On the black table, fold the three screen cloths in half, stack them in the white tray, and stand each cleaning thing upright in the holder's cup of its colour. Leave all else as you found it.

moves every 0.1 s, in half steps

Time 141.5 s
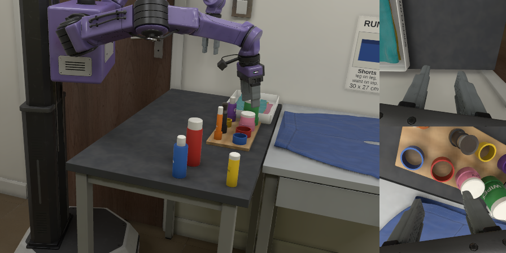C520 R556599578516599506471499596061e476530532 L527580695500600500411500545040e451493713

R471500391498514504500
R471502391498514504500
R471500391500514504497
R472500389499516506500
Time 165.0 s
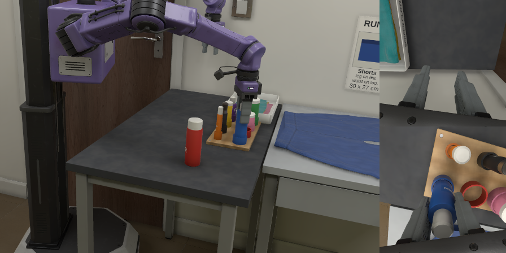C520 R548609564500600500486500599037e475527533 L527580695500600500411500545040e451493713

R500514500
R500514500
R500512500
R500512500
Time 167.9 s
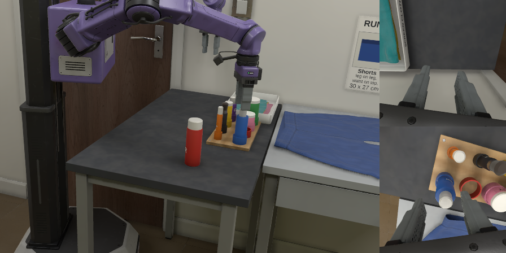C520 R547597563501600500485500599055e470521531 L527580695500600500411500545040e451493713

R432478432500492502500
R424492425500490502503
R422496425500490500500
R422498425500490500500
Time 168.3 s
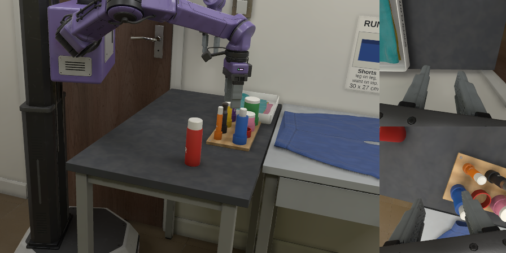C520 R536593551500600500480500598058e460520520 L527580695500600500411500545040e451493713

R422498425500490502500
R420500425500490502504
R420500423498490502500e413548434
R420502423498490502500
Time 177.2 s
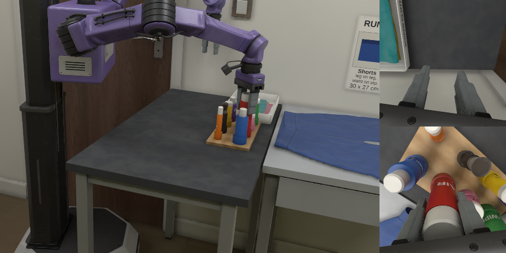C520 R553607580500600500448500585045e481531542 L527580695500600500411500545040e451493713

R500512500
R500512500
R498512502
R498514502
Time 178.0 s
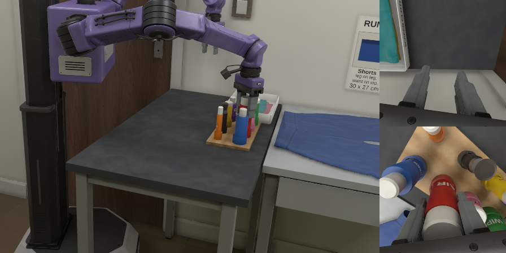C520 R553609580500600500448500585045e482532542 L527580695500600500411500545040e451493713

hold
hold
hold
hold
R500500500500500500514
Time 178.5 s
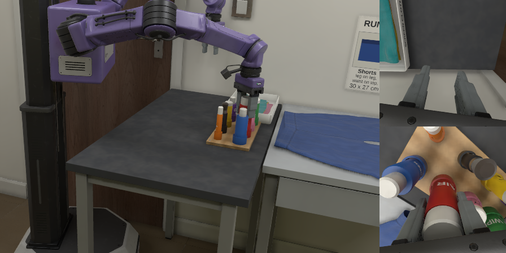C520 R553609580500600500448500585045e482532542 L527580695500600500411500545040e451493713

hold
hold
hold
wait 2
R498484500 L500500500500500500503
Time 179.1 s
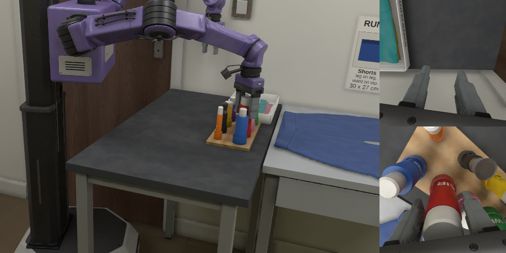C520 R553610580500600500448500585059e482532542 L527580695500600500411500545041e451493713

R498464500 L500500500500500500510
R500436500
R500416500 L498500500500500500506
R500400500
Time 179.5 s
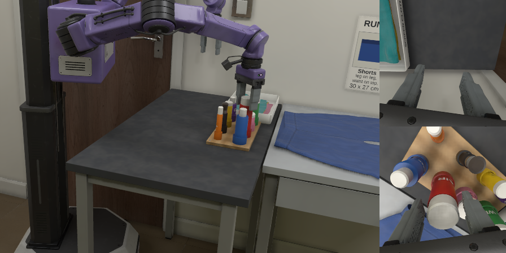C520 R553601580500600500448500585059e480529542 L527580695500600500411500545056e451493713

R496396498500502500503e482462498 L500500500500500500506
R479402492500504500500
R457414484500506500503 L500498500500500500504
R434436476500510500500
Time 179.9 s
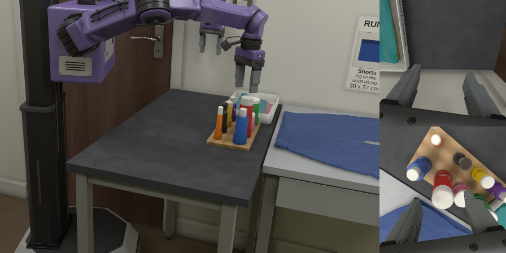C520 R550586579501600500450500586065e477523540 L527580695500600500411500545066e451493713

R415458466500512500503 L498498500500500500503
R403474463500514502500e430474424
R399484461500514502504 L500500500500500500503
R397486461500516502500
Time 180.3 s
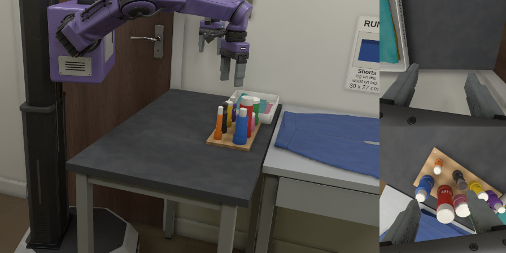C520 R538582574501600500455501589072e467517530 L527580695500600500411500545072e451493713

R397488461502516502503 L500500500500500500504
R395486463502516502500 L500500500
R395486463500516502504e418508432 L498500500500500500503
R395486463500514502500
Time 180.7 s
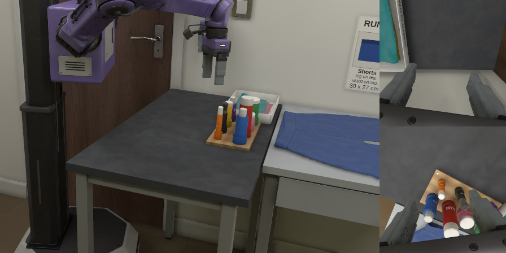C520 R521579568501600500464500593079e455516519 L527580695500600500411500545079e451493713

R397488461500514502503 L500500500500500500503
R397488461500514502500
R397488461500516502504e419552439 L500500500500500498504
R397488463500516502500e423576437
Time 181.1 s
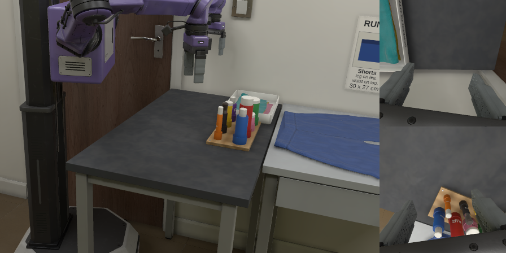C520 R507577562501600500470500595086e442521509 L527580695500600500411500545086e451493713

R397488463500516502503e429598440 L500500500500500500503
R397486463500516502500e434614446 L500498500500500500500
R397486461500516502504e440624457 L500500500500500500503
R397486461500516502500
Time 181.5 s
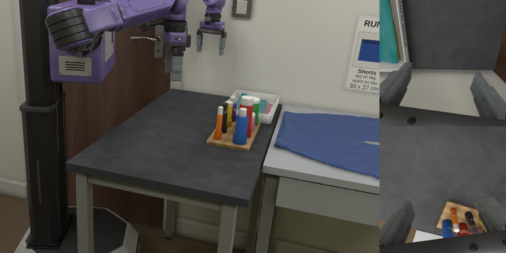C520 R490575556500600501479499598093e431537500 L527580695500600500411500545092e451493713

R401488461498514502500 L500500500
R415490466498512500500
R432492472498510500500e462574495
R455496482e470540497
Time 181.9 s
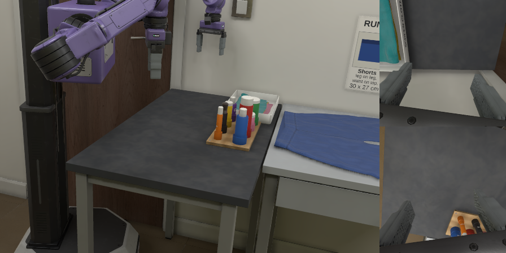C520 R477573551501600501485500599093e424554498 L527580695501600500411501545092e451493713

Re482514500
hold
hold
hold
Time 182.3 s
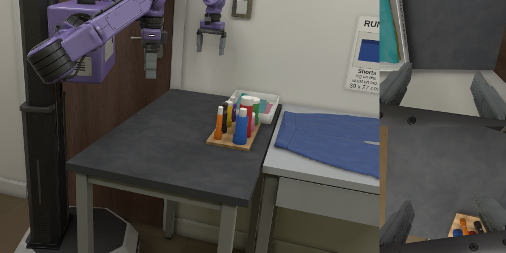C520 R475573550501600500486500599093e421556498 L527580695501600500411501545092e451492713

hold
hold
hold
hold
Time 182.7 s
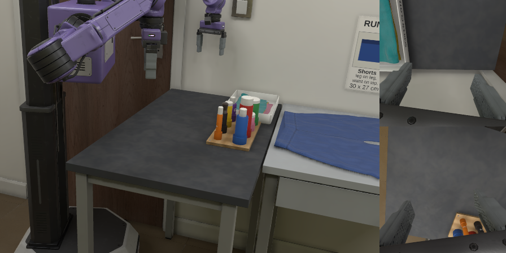C520 R475573550500600500486500599093e421555498 L527580695501600500411501545092e451492713

hold
hold
hold
hold
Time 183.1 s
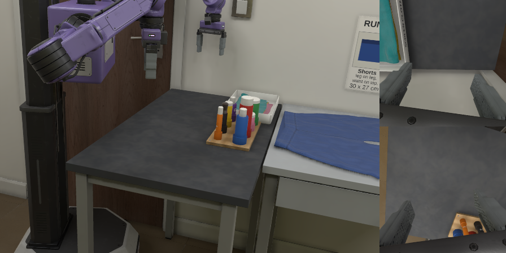C520 R475573550500600500486500599093e421555498 L527580695501600500411501545092e451492713

done
